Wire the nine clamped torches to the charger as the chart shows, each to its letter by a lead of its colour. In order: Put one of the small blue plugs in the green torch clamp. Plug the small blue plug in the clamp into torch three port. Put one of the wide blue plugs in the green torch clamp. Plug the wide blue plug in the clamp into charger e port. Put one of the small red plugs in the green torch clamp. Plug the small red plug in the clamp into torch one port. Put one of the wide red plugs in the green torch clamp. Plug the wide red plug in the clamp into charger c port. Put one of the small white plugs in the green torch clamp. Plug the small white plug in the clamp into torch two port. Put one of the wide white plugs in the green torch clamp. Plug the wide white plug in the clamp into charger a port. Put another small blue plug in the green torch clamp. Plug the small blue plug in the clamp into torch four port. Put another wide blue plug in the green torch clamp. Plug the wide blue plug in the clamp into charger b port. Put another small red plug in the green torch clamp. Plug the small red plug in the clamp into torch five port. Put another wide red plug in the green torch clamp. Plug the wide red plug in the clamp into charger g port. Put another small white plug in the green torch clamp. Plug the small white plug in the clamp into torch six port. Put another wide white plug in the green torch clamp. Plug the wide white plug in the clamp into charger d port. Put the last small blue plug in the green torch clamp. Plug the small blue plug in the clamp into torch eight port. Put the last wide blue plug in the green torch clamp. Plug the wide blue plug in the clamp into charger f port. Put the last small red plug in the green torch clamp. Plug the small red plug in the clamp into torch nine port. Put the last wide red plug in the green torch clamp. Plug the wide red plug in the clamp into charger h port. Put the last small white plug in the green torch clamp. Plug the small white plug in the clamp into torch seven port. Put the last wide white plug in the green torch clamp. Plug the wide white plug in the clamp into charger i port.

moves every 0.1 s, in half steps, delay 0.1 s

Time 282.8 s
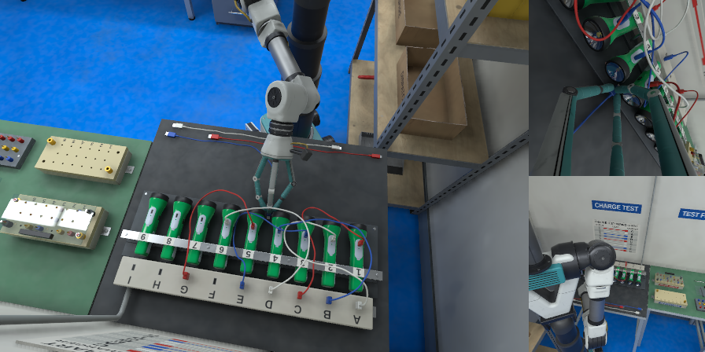C565 R500690312488566426409462482006t500487699i502500698m489507700e489634453

Rt500497500i502502500
Rt500495500i504502500m497502499
Rt500494500i503502500
hold
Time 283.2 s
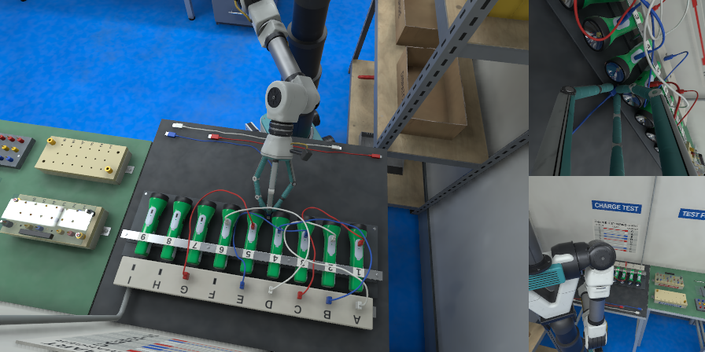C565 R500690311488566426409462482010t500485699i504502698m487508700e489634453

Rt500495501m500500501
Rm500499500
R502494502t500495501
R502488504498500500500t500493502i504502501m499500500
R503490514490500503500t500493502i509505501e483494517
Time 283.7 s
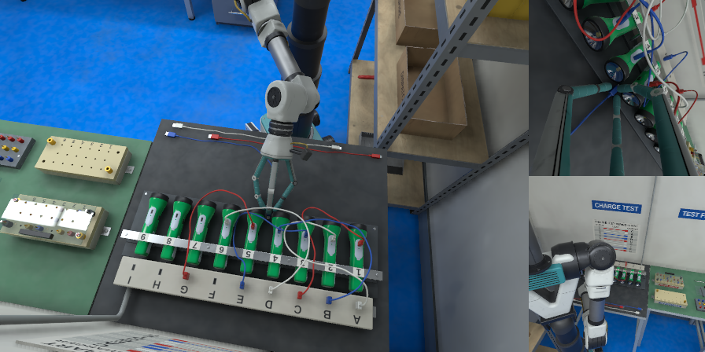C565 R500690312488566426409462482016t500481699i506503699m486508699e489634453

R504496522482500503500t500495501e472488530
R504504530474500506500t500501500i505503500e467484539
R506508532472498504500t500503500e469484538
R508506525t500505500i501501500e476488530
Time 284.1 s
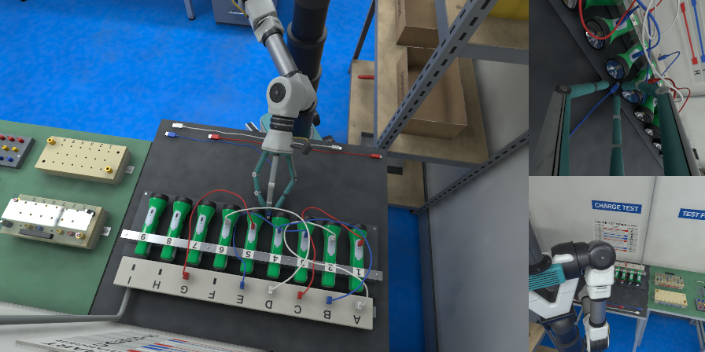C565 R500689314486559421410459486026t500476700i515508699m485508699e487633456

R507504516488496501500t500505499e485492517
R504500506494498500500e492496507
Re496498502
hold
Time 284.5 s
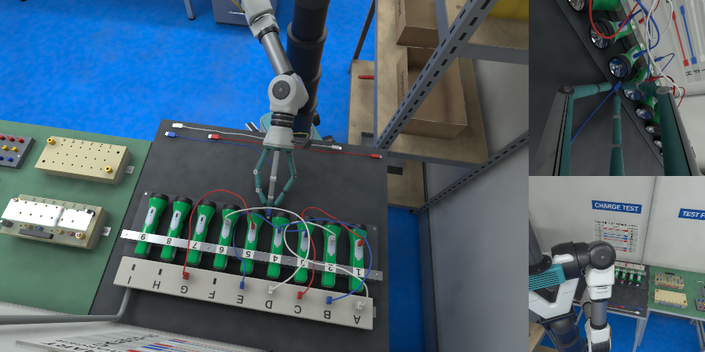C565 R501690316486553416410457488023t500482699i516509699m485508699e484631460

R502498502
hold
R502500502t500502500i498499500m501500500
R502506500t500503499i495497498m505497498
R502512500t500501500i498499500m502499500
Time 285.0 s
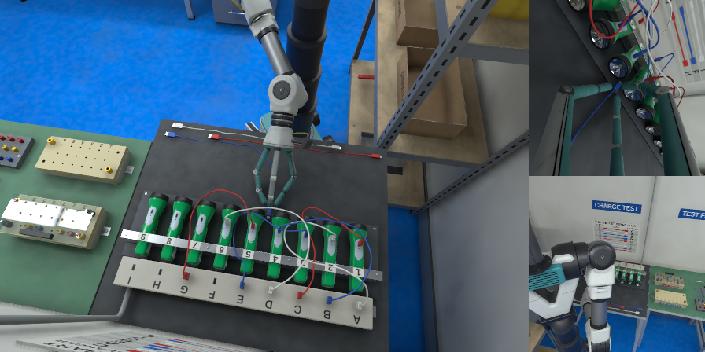C565 R501690316486553416410457488021t500483699i515508699m485508699e484631460

R502518498t500501500i498499499m503498499
R502518498t500505499i494496498m506496498
R500514500t500499500i500500501m501500500
Rt500503499i496498499m503498499
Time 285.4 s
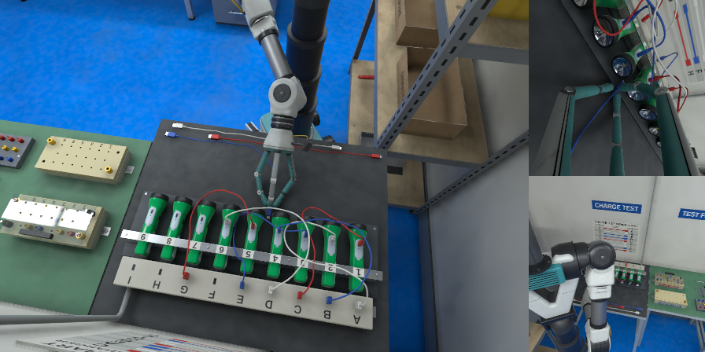C565 R501693316486553416410457488009t500487698i509505697m491505697e485631459

Rt500497502i504503502m495503502
Rt500498502i500500501m499500502
Rt500501502i499499502m501499502
Rt500502501i496498500m503498501
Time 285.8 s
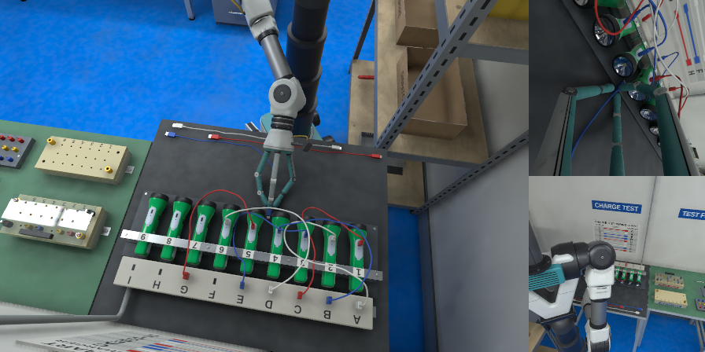C565 R501693316486553416410457488011t500488699i511507699m490506699e485631459

Rt500504501i495497500m504497500
Rt500505500i499499499m505497499
Rt500505500m501499500
Rt500502499i496498499m502498499
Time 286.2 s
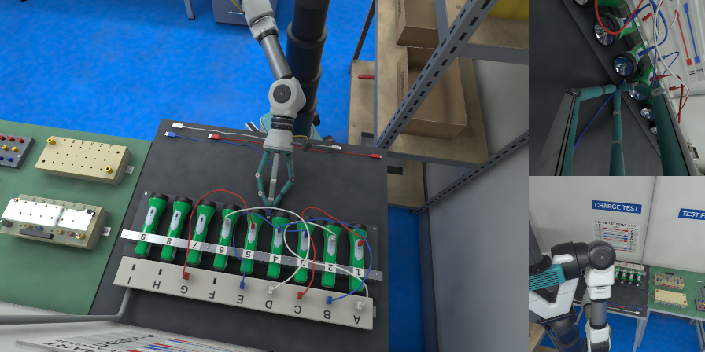C565 R501693316486553416410457488005t500492700i510505700m494504700e485631459

Rt500505498i491495497m507495497
Rt500509496i485492495m513492494
R502500500t500511496i484491494m514491494
R502500502
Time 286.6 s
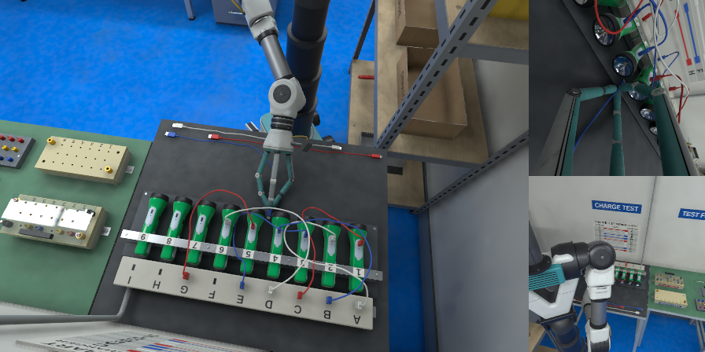C565 R501693316486553416410457488003t500493699i509505700m495504699e485631459

R502494506
R503488512
R505482518
R506478524
R506474526t500508497i489494495m511493495
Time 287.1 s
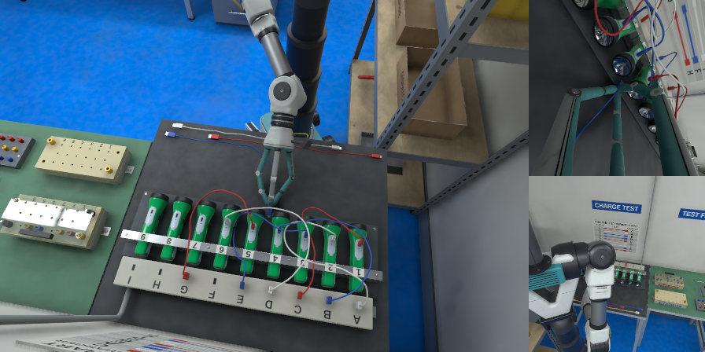C565 R501691318486553416410457488001t500494699i507503699m495504699e485631461

R506470524t500507498i491495497m509494496
R503478520
hold
R502494506i491495496m510494496
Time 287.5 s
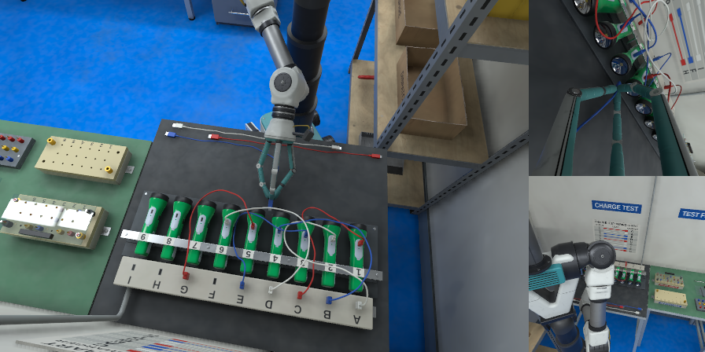C565 R501688321486553416410457488001t500493699i507503699m494504700e485629464

hold
hold
R498472530506492506500e467488520
R492446555513484511500e435474539
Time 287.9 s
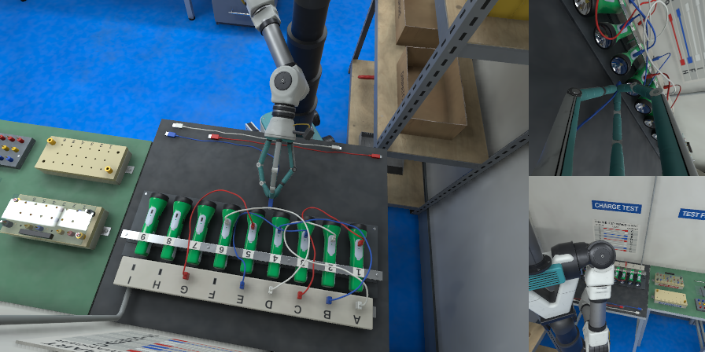C565 R502687322487553416411457487001t500493699i507503699m494504700e485628466

R475426568521474516500e393466540
R460420561525470518500e363466520
R443422542528466520500
R432426525530464522500
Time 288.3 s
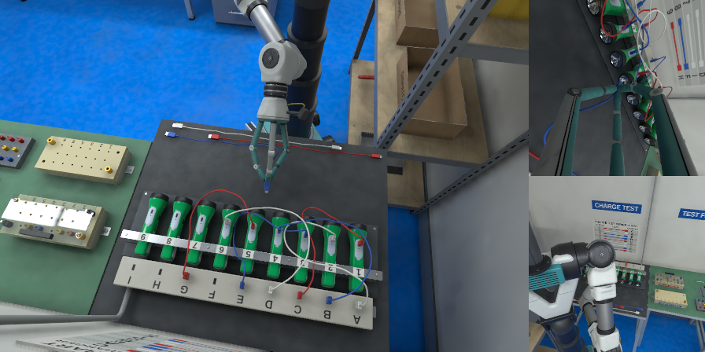C565 R497677331492560421417452472001t500494699i507503699m494504700e472624471

R420434508532462524500
R413440494532462524500e313462410
R406448481532462524500t500509497i489494496m512492495e311448392
R404454471532462524500t500510496i487494495m513491494e316432379
